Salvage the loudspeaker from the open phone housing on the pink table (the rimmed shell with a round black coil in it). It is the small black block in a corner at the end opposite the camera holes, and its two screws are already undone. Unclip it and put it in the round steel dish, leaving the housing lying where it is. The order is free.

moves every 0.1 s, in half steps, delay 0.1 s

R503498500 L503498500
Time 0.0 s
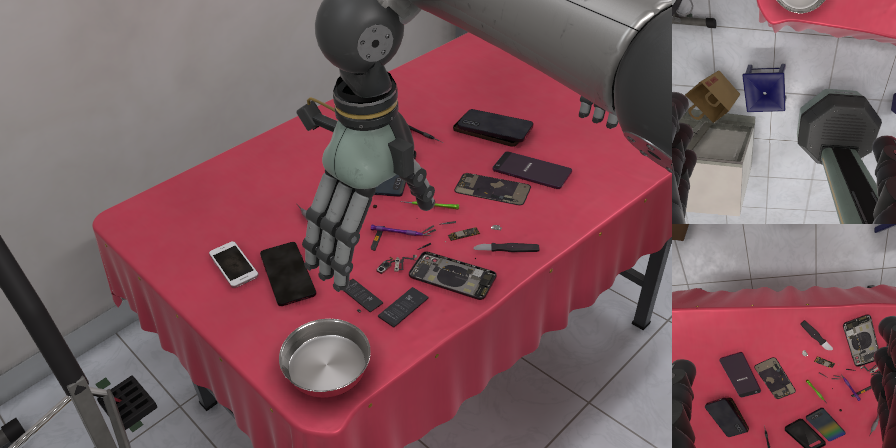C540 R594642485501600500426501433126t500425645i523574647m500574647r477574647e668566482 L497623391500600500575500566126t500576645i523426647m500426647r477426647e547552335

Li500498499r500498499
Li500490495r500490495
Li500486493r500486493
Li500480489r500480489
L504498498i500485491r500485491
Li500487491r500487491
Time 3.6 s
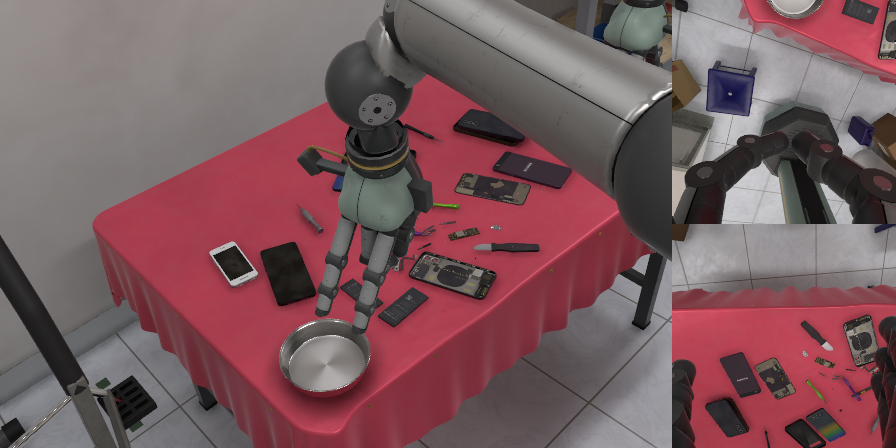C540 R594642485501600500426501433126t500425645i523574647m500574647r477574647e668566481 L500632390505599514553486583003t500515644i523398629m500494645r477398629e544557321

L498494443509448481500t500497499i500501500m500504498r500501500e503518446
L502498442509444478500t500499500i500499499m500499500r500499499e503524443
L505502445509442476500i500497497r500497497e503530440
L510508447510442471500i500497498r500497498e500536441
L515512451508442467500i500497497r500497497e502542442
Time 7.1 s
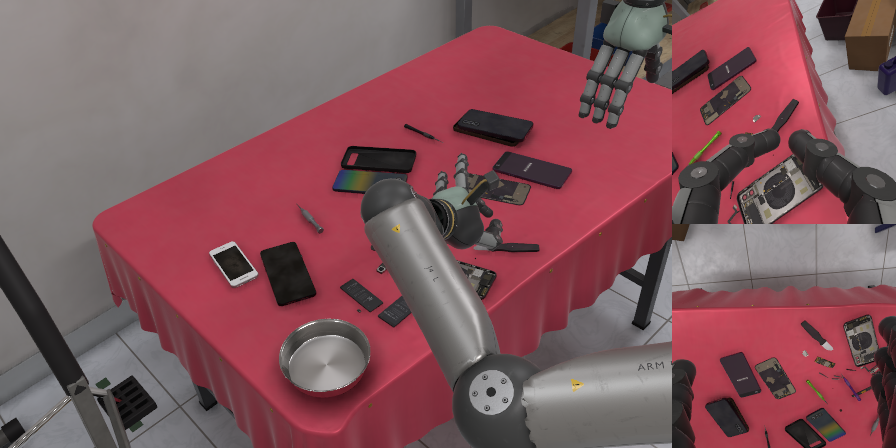C540 R594642485501600500426501433126t500425645i523574647m500574647r477574647e668566481 L542682463558557558543539419005t500513645i523397629m500490646r477397629e526644349

L533526533450478498500e509462579
L525520529455476502500e512462576
L518516525459476506500e516460566
L512512519464476510500e516460563
L505506515467474513500e517458556
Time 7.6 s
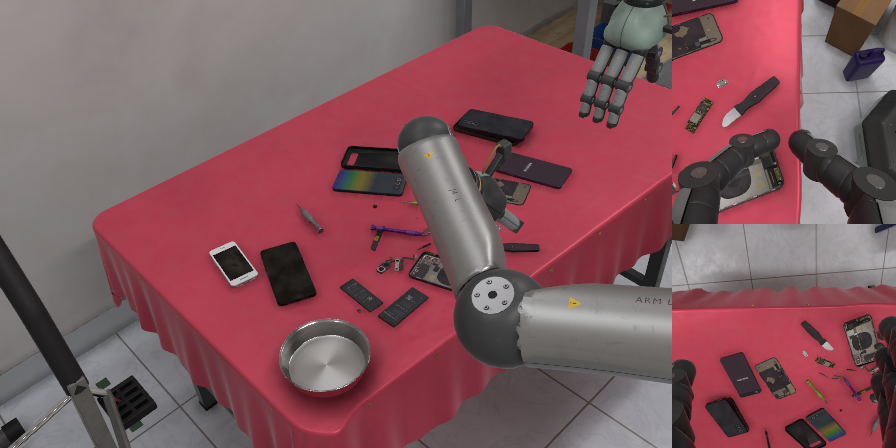C540 R595642485501600500426501433126t500425645i523574647m500574647r477574647e668566481 L548689471547578541561505421005t500513645i523397629m500490646r477397629e528634368

L502504513471474514500e518462552
L496502510475476515500e519464547
L495498509478478515500e520464546
L492494506482480514500e519468539
L493494505485482513500e520474532
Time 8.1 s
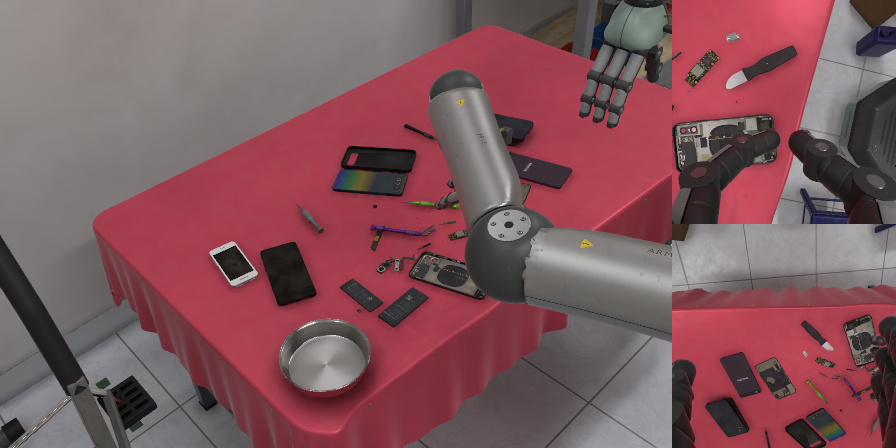C540 R595642485501600500426501433126t500425645i523574647m500574647r477574647e668566481 L546691474528592528578496437005t500513645i523397629m500490646r477397629e533624380

L492494503489484512500e515478528
L492492503492486512500
L493494502493488510500
L494494500496492507500
L499496499496494504500
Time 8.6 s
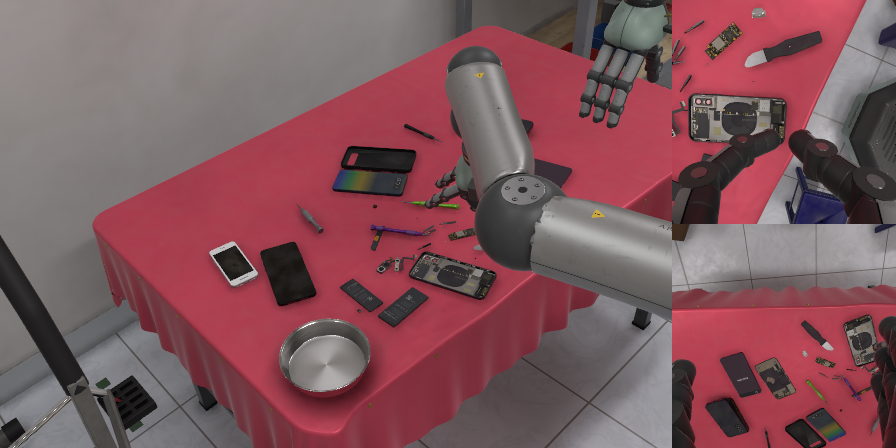C540 R595642485501600500426501433126t500425645i523574647m500574647r477574647e668566481 L543689476515596523586499449005t500513645i523397629m500490646r477397629e536619386

L499496499
hold
hold
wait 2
L503498497
L504496496
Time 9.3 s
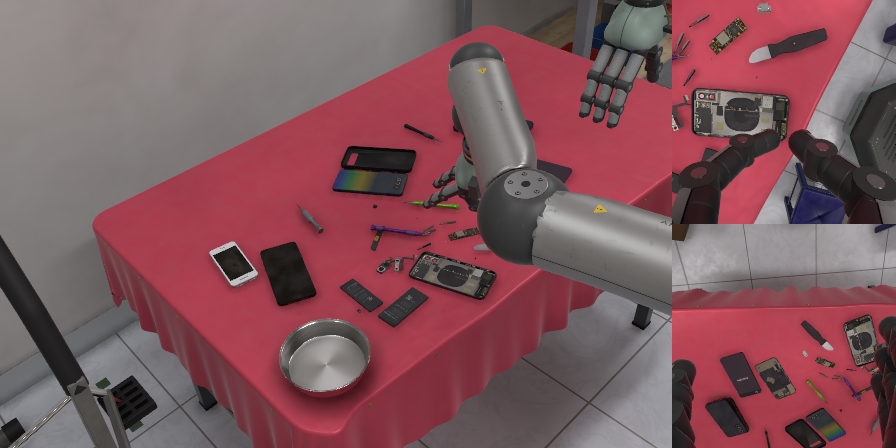C540 R595642485501600500426501433126t500425645i523574647m500574647r477574647e668566481 L543689476513597522587500450005t500513645i523397629m500490646r477397629e537618387

hold
hold
hold
L501510499e503492503
L501526499e502492504
L501552499e504502501
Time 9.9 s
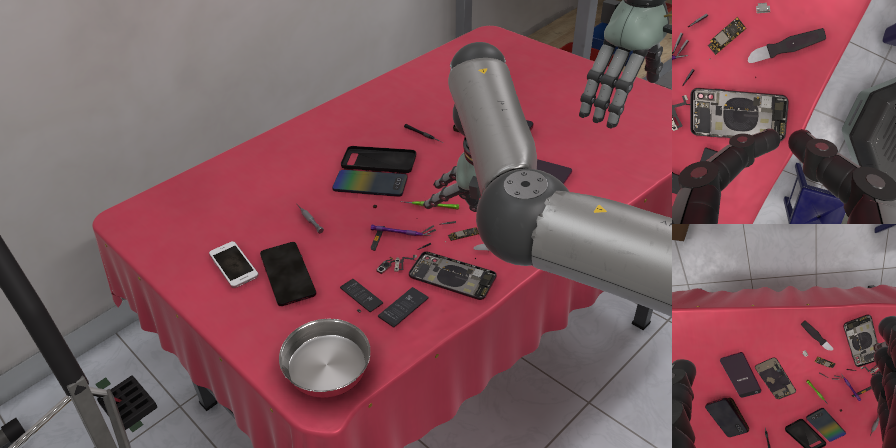C540 R595642485501600500426501433126t500425645i523574647m500574647r477574647e668566481 L543690475513597522587500450005t500513645i523397629m500490646r477397629e536617387

L501574499e506524505
L503584497e507540507
L501584499e512552505
L501570499
L503556497
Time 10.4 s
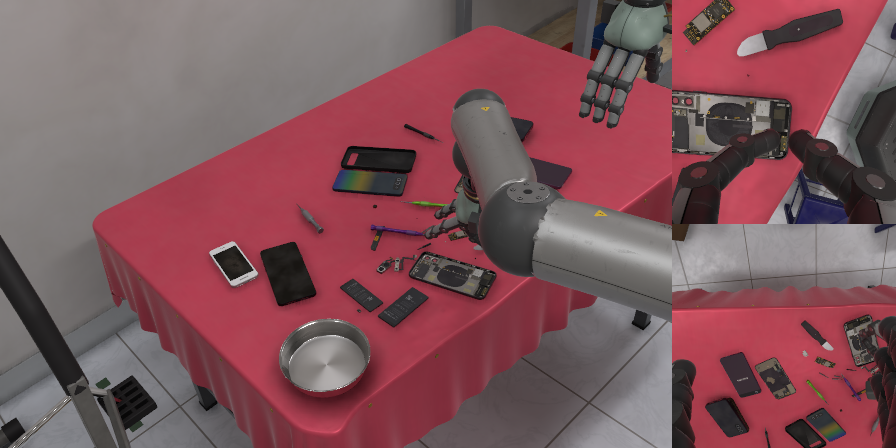C540 R595642485501600500426501433126t500425645i523574647m500574647r477574647e668566482 L543709475513597522587499450005t500513645i523397629m500490646r477397629e537624388

L503536497
L501520499
hold
hold
hold
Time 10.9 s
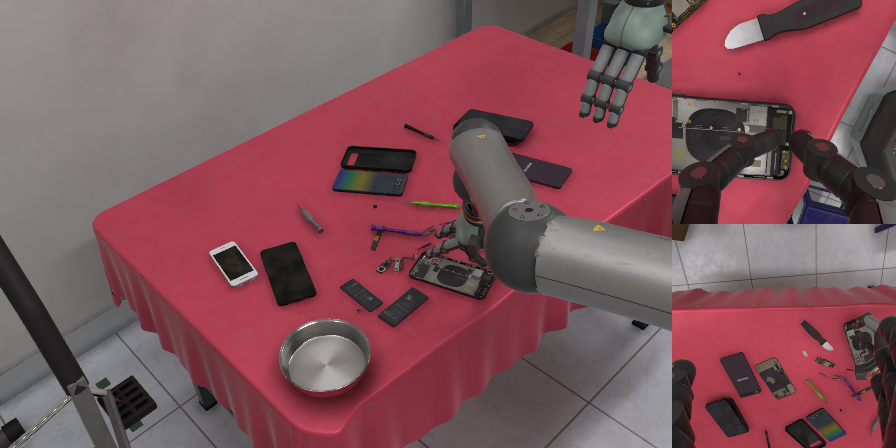C540 R595642485501600500426501433126t500425645i523574647m500574647r477574647e668566482 L543718475513597522587499450005t500513645i523397629m500490646r477397629e539629388

hold
L497506497
L491512498501500501500
L490516496
L490516496
L496516496500502500500
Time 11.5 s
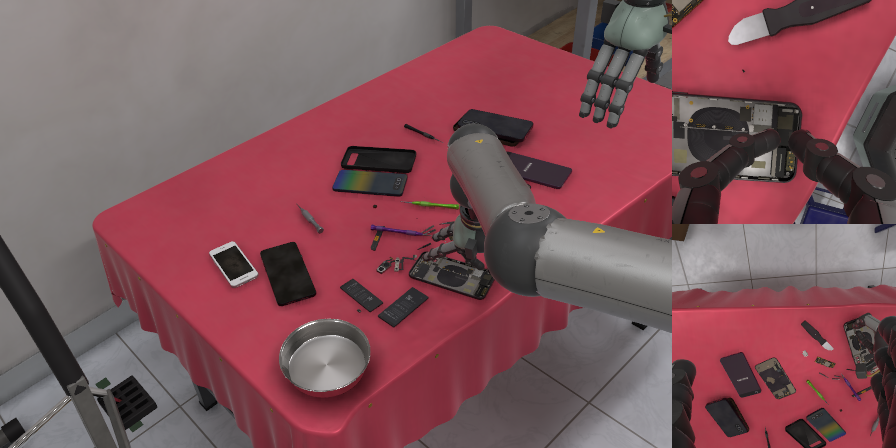C540 R595642485501600500426501433126t500425645i523574647m500574647r477574647e668566482 L541721475513597523587500450005t500513645i523397629m500490646r477397629e539631388

L500514497
L501512499
L503508500
L503506500
L501506499
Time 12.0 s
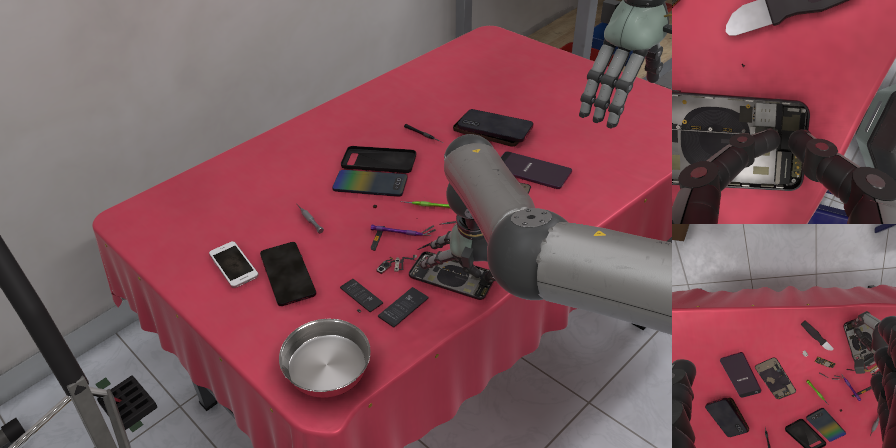C540 R595642485501600500426501433126t500425645i523574647m500574647r477574647e668566482 L540725475513597522586500449005t500513645i523397629m500490646r477397629e540633389

L500506497
L501506499
hold
hold
hold
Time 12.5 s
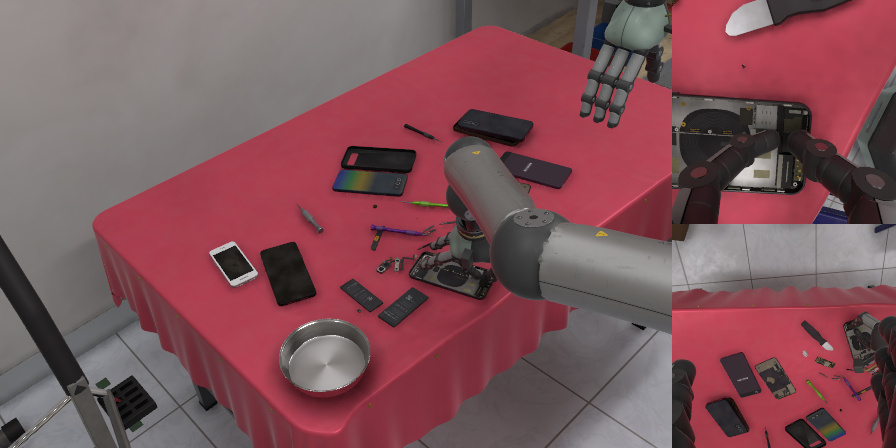C540 R595642485501600500426501433126t500425645i523574647m500574647r477574647e668566482 L540725475513597522586500449005t500512645i523397629m500490646r477397629e541633389

Lm500501500
Lm500504500
hold
Lm500504500
Lt500499500m500502499
Lt500492497i500503503m500512494r500503503
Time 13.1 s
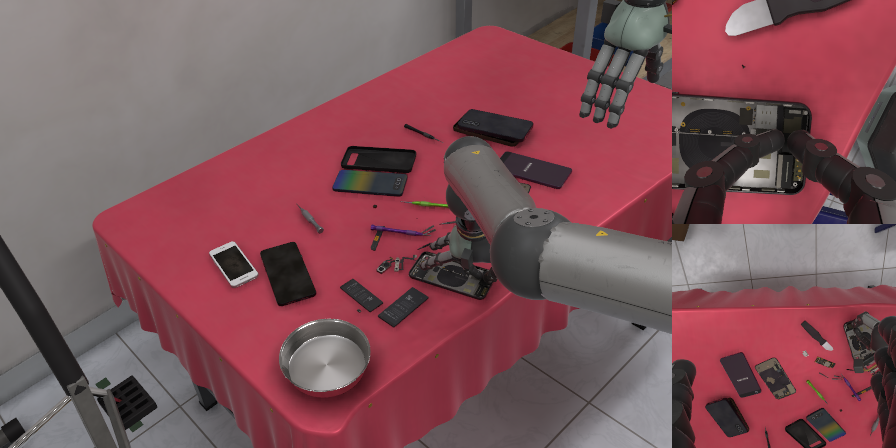C540 R595642485501600500426501433126t500425645i523574647m500574647r477574647e668566482 L540726475513597522586500449001t500512645i523397629m500493646r477397629e541633389

Lt500484492i500506505m500522487r500506505
L500506497t500479489i500506505m500528482r500506505
Li500506505r500506505
Li500506505r500506505
L500504497i500506505r500506505
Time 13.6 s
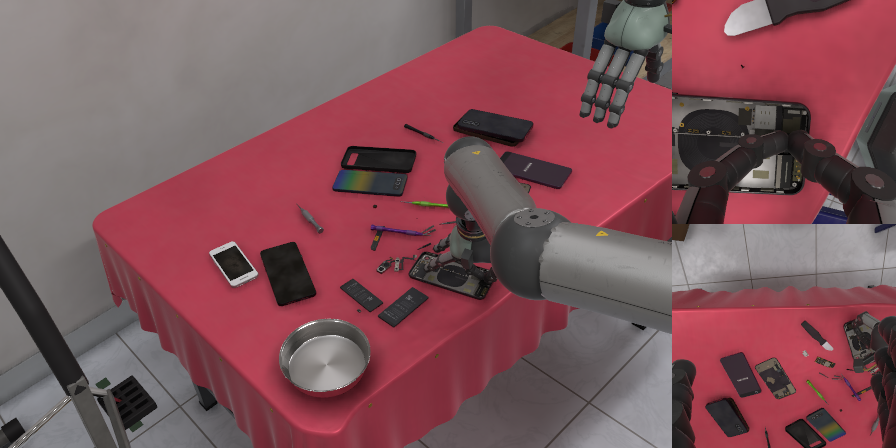C540 R595642485501600500426501433126t500425645i523574647m500574647r477574647e668566482 L540726475513597522586500449000t500511644i523403634m500496645r477403634e541633389

Li500506504r500506504
L500502497
L500500497i500503502r500503502
Li500504502r500504502
L500498497
L501496499
L501494499i500504502r500504502
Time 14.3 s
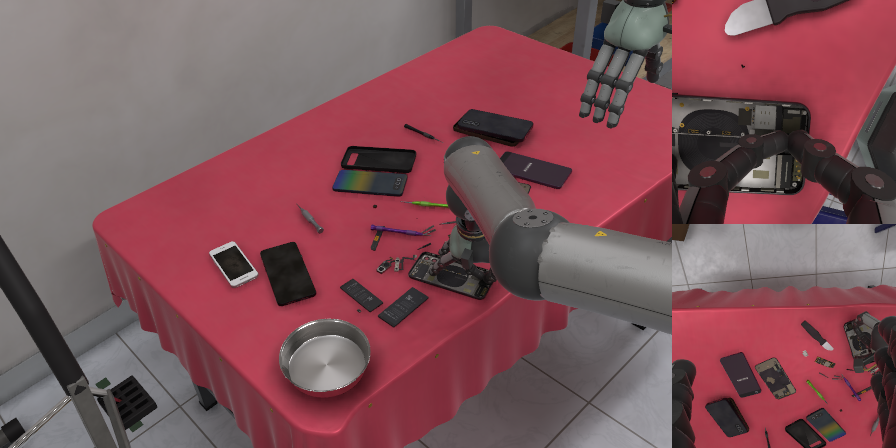C540 R595642485501600500426501433126t500425645i523574647m500574647r477574647e668566482 L540726475513597522586500449000t500511644i523414642m500496645r477414642e540633389

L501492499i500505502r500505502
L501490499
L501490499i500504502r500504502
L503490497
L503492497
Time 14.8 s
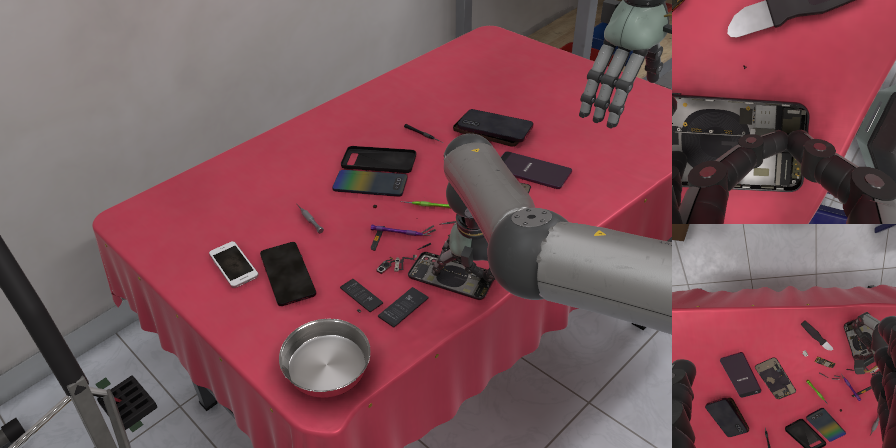C540 R595642485501600500426501433126t500425645i523574647m500574647r477574647e668565482 L540724475513597522586500449000t500511644i523420644m500496645r477420644e540633389

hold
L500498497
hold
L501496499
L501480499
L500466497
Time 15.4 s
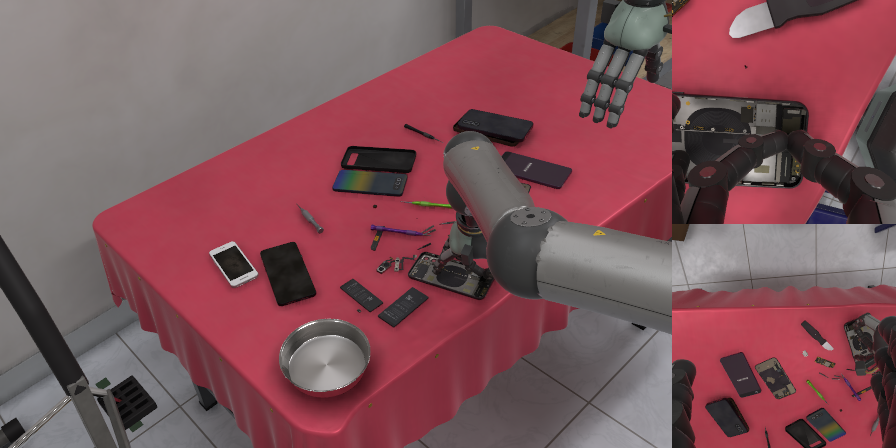C540 R595642485501600500426501433126t500425645i523574647m500574647r477574647e668566482 L540723475513597522586500449000t500511644i523421645m500496645r477421645e540632389

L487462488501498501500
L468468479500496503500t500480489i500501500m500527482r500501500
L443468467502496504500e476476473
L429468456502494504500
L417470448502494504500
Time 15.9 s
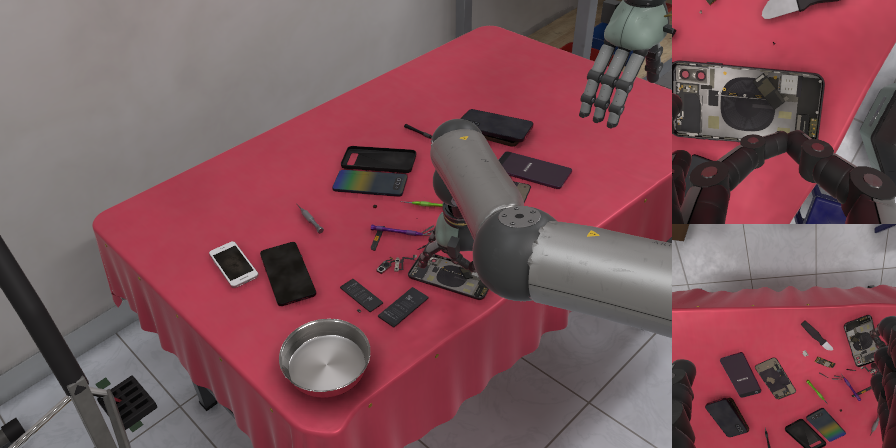C540 R595642485501600500426501433126t500425645i523574647m500574647r477574647e668566482 L531714470510597524588503452000t500509644i523422645m500498644r477422645e535627384

L414476449502494504500
L414482449502494504500
L414482449503492506500t500486493i500506502m500519489r500506502
L416486450503494506500t500492496i500507503m500510494r500507503
L416488450502494504500t500499499i500507503m500500499r500507503e489486476
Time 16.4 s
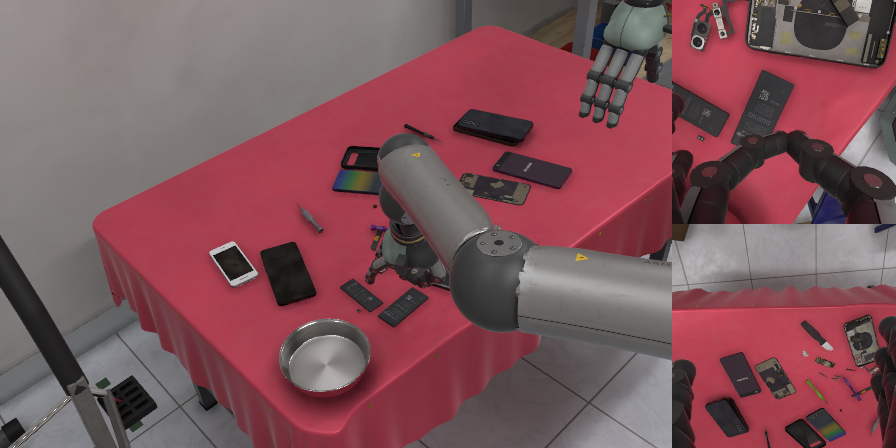C540 R594642485501600500426501433126t500425645i523574647m500574647r477574647e668566482 L507709457504596526590507458000t500509644i523425646m500497644r477425646e528624371

L417492451502492504500t500501500i500498499m500498501r500498499e492488482
L416496450503492506500i500490496r500490496e491494483
L414500449503494506500i500486494r500486494
L416502450500494506500t500502501i500472483m500498502r500472483
L419506450500494506500t500500501m500499501
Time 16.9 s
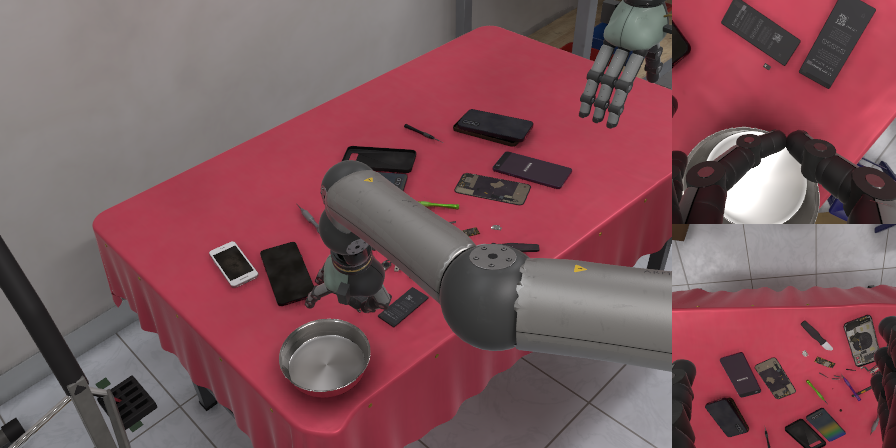C540 R594642485501600500426501433126t500425645i523574647m500574647r477574647e668565482 L484708444499596528592512463000t500511644i523417643m500494646r477417643e525621363

L419510450503492506500t500499501m500500501
L432514459503494506500t500497500m500501500
L450514468502496504500t500497500m500502500
L469510480500496503500t500500499m500501499
L482506487t500492496i500502501m500514493r500502501
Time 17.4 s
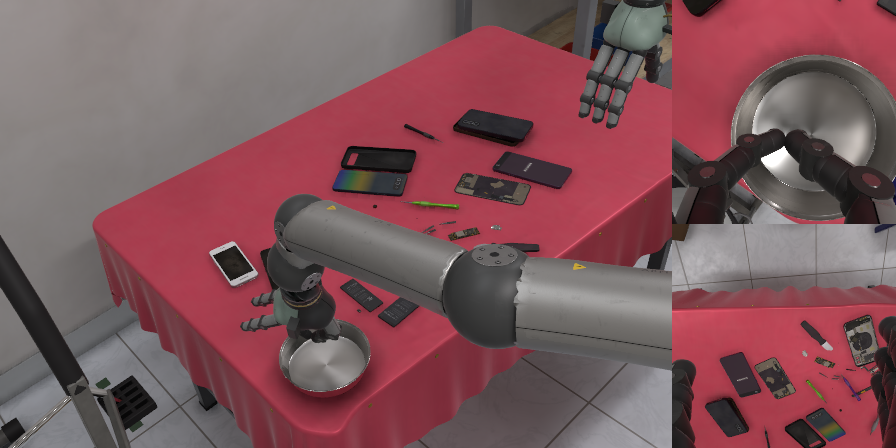C540 R594642485501600500426501433126t500425645i523574647m500574647r477574647e668566482 L464711433494595530594516468000t500509645i523397629m500494647r477397629e526624366

Lt500484492i500505504m500526485r500505504
Lt500482491i500506505m500527483r500506505
Lt500489495i500506505m500517491r500506505
L510492501500498500500t500493495i500504503m500513492r500504503
L520486508499496499500t500503498i500499499m500500497r500499499
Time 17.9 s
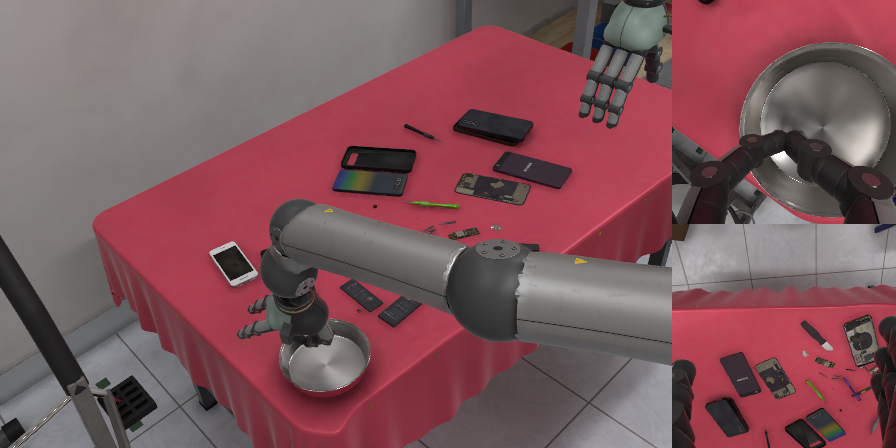C540 R594642485501600500426501433126t500425645i523574647m500574647r477574647e668566482 L462712432493595529594516469000t500508644i523404635m500496646r477404635e527625369

L539484522496492499500t500513501i500494495m500485501r500494495
L564482540493486496500t500517501i500492494m500480502r500492494
L583484552491482495500t500513502
L592488557491482495500m500492501
L590494555490482496500
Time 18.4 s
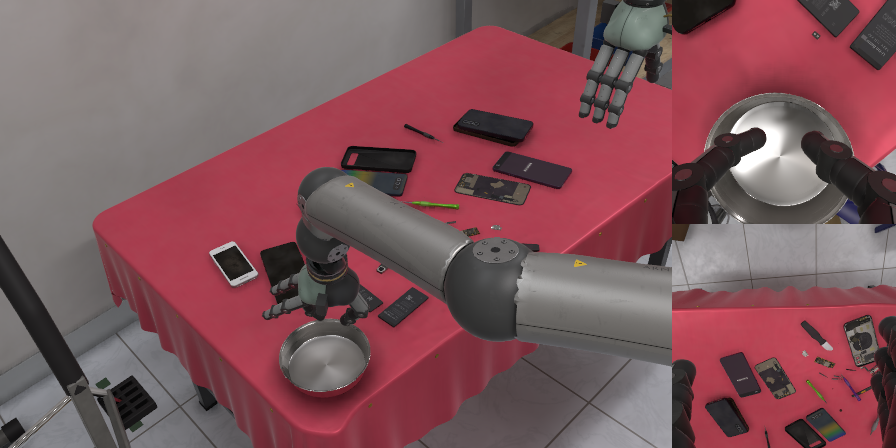C540 R594642485501600500426501433126t500425645i523574647m500574647r477574647e668566482 L477708442493597524597512479027t500523645i523398630m500478647r477398630e526623367

L586498554491482495500t500501500
L588498558491482495500m500501500
L585500556491480495500t500499500e536498573
L587502556490480493500
L586502554490482493500m500501500
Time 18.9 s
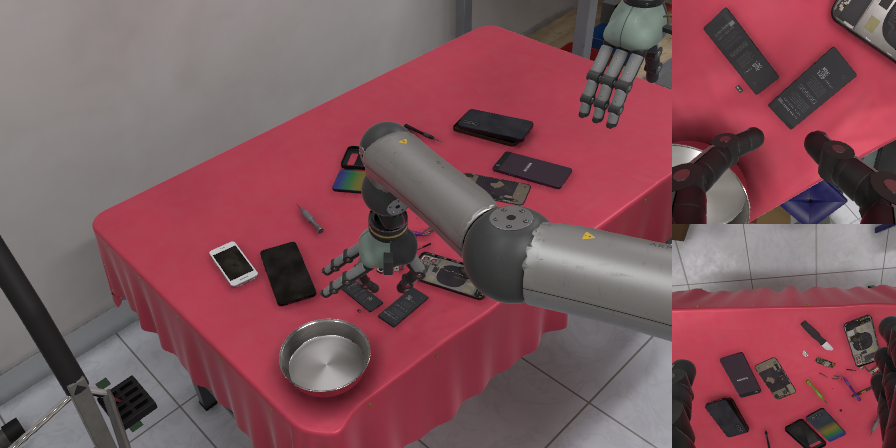C540 R594642485501600500426501433126t500425645i523574647m500574647r477574647e668566482 L500709457494599514600506497028t500524645i523398629m500478647r477398629e532623380

L570504542493486496500t500499500
L535502518e529514537
Le513520515
Le510522509
hold
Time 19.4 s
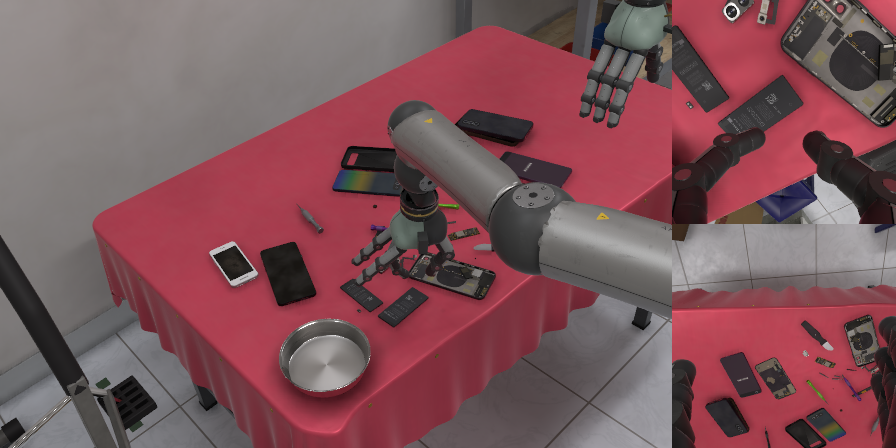C540 R595642485501600500426501433126t500425645i523574647m500574647r477574647e668566482 L510709465495599510600504505027t500523645i523398629m500479647r477398629e540626391

L504498496e509518511
Le510520509
L504500496m500501500
L525502512497496497500t500497500m500504500
L558508534493488496500t500495500m500506500
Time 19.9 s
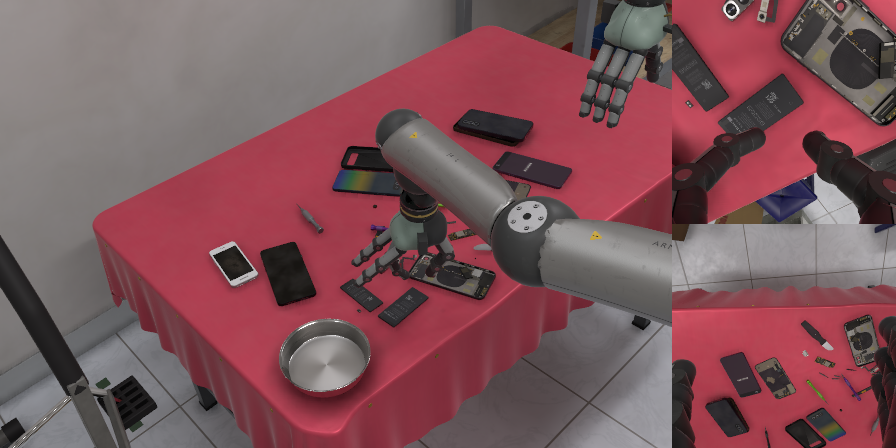C540 R595642485501600500426501433126t500425645i523574647m500574647r477574647e668565482 L511710465496599510600504505026t500523645i523398629m500479647r477398629e541630391

L570508542493486496500m500506500
L551506530496490499500t500495500m500506500
L532504518497492500500t500495500
L529506513499494499500
L532504510499494499500t500496499i500501501m500507497r500501501e522494517
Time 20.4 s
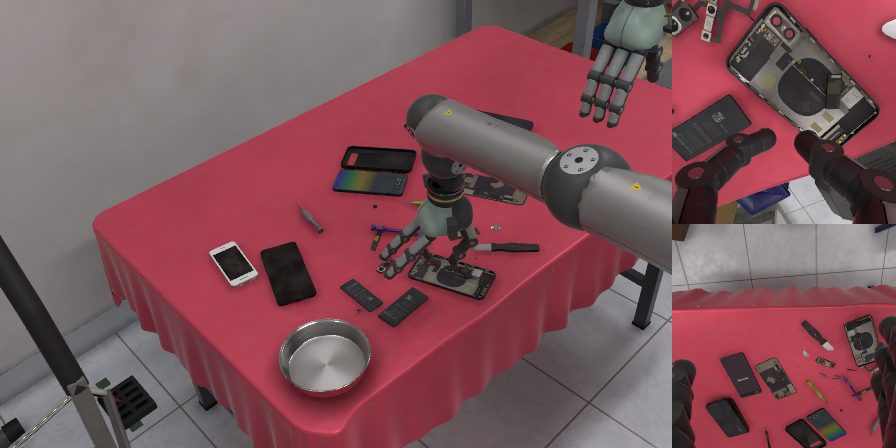C540 R595642485501600500426501433126t500425645i523574647m500574647r477574647e668565482 L523712474497600505599502515011t500516645i523398629m500487647r477397629e559626408

L530508509496494499500t500499500i500500499m500501500r500500499e499504499
L537512510493492496500t500499500i500500499r500500499e494512495
L545520516493490496500i500499499r500499499e504520498
L540524515494490497500e510526501
L524518509499494499500m500499500e506522500
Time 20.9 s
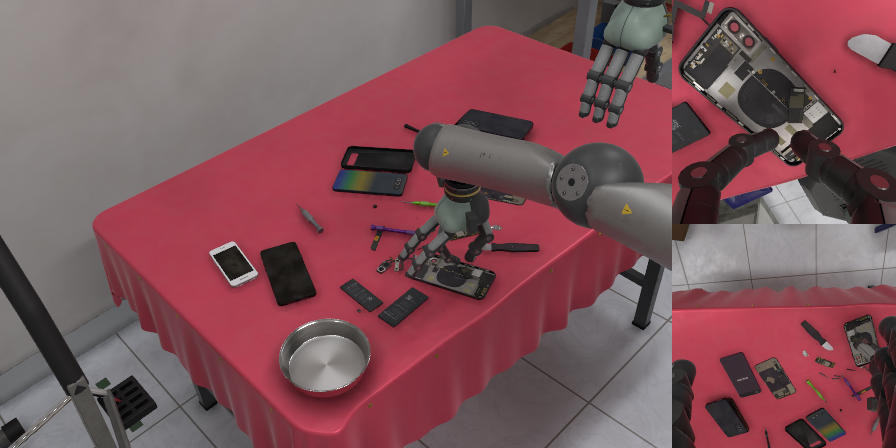C540 R594642485501600500426501433126t500425645i523574647m500574647r477574647e668565482 L532716479500600500598500522008t500514645i523397629m500489647r477397629e562627410

L511512502500496500500e500520497
hold
L501500496
hold
hold
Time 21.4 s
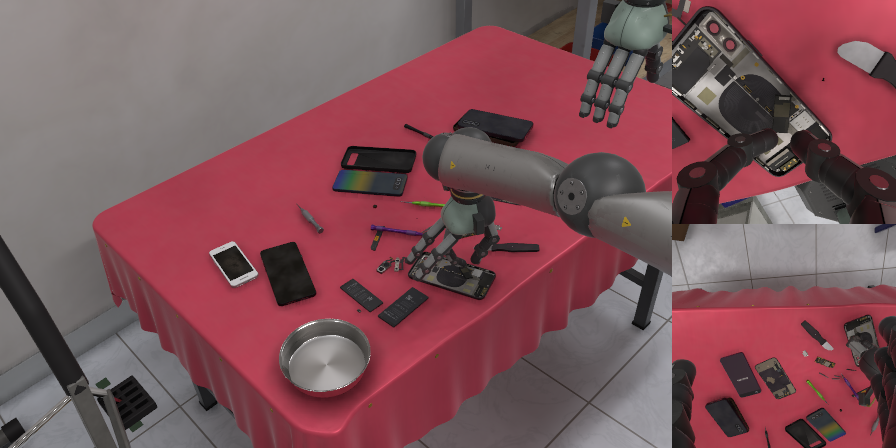C540 R595642485501600500426501433126t500425645i523574647m500574647r477574647e668565482 L534719481500600500597500524008t500514645i523397629m500488647r477397629e563631410

hold
hold
L504496493
hold
hold
hold
